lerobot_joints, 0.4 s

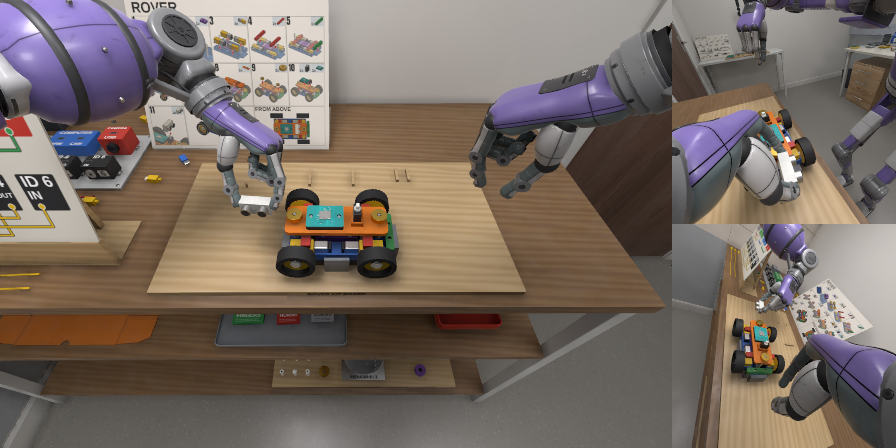R joints 135 72 -96 121 103 -58 -8, 453 -189 1005, 1 0 -100, 57 82 0, 7, tips 15 31 125, 16 62 126, 6 44 74, -10 40 66. L joints 122 32 -104 64 142 -86 -61, 501 120 925, -46 4 -89, 8 100 0, 25, tips 15 -19 124, 16 -74 125, 6 -44 63, -10 -43 56. Torso joints 380. Base. Head 0 50. Camera 179 0 1255, 64 0 -77, 0 -100 0
{"right_j1.pos": 135.4, "right_j2.pos": 72.2, "right_j3.pos": -96.4, "right_j4.pos": 121.0, "right_j5.pos": 102.7, "right_j6.pos": -57.6, "right_j7.pos": -7.6, "right_grip.pos": 7, "right_thumb_x.pos": 15.2, "right_thumb_y.pos": 30.9, "right_thumb_z.pos": 124.5, "right_index_x.pos": 15.8, "right_index_y.pos": 62.3, "right_index_z.pos": 125.9, "right_middle_x.pos": 6.5, "right_middle_y.pos": 43.8, "right_middle_z.pos": 73.8, "right_ring_x.pos": -9.8, "right_ring_y.pos": 40.2, "right_ring_z.pos": 65.9, "left_j1.pos": 121.9, "left_j2.pos": 32.3, "left_j3.pos": -104.2, "left_j4.pos": 64.0, "left_j5.pos": 141.9, "left_j6.pos": -85.8, "left_j7.pos": -61.0, "left_grip.pos": 26, "left_thumb_x.pos": 14.9, "left_thumb_y.pos": -19.3, "left_thumb_z.pos": 124.1, "left_index_x.pos": 15.8, "left_index_y.pos": -73.8, "left_index_z.pos": 125.2, "left_middle_x.pos": 6.1, "left_middle_y.pos": -44.5, "left_middle_z.pos": 63.0, "left_ring_x.pos": -10.1, "left_ring_y.pos": -42.6, "left_ring_z.pos": 55.8, "t1.pos": 380.4, "forward.pos": 0.0, "left.pos": 0.0, "turn_left.pos": 0.0, "pan.pos": 0.1, "tilt.pos": 50.1}

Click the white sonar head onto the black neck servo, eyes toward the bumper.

{"right_j1.pos": 135.4, "right_j2.pos": 72.2, "right_j3.pos": -96.4, "right_j4.pos": 121.0, "right_j5.pos": 102.6, "right_j6.pos": -57.6, "right_j7.pos": -7.5, "right_grip.pos": 7, "right_thumb_x.pos": 15.2, "right_thumb_y.pos": 30.9, "right_thumb_z.pos": 124.5, "right_index_x.pos": 15.6, "right_index_y.pos": 62.5, "right_index_z.pos": 125.9, "right_middle_x.pos": 6.5, "right_middle_y.pos": 43.8, "right_middle_z.pos": 73.9, "right_ring_x.pos": -9.7, "right_ring_y.pos": 40.2, "right_ring_z.pos": 66.0, "left_j1.pos": 123.9, "left_j2.pos": 39.6, "left_j3.pos": -103.1, "left_j4.pos": 77.6, "left_j5.pos": 141.4, "left_j6.pos": -69.2, "left_j7.pos": -43.4, "left_grip.pos": 10, "left_thumb_x.pos": 18.3, "left_thumb_y.pos": -50.4, "left_thumb_z.pos": 115.1, "left_index_x.pos": 19.2, "left_index_y.pos": -43.7, "left_index_z.pos": 115.9, "left_middle_x.pos": 6.0, "left_middle_y.pos": -44.5, "left_middle_z.pos": 62.9, "left_ring_x.pos": -10.0, "left_ring_y.pos": -42.6, "left_ring_z.pos": 55.8, "t1.pos": 380.5, "forward.pos": 0.1, "left.pos": 0.1, "turn_left.pos": 0.0, "pan.pos": 0.1, "tilt.pos": 50.0}
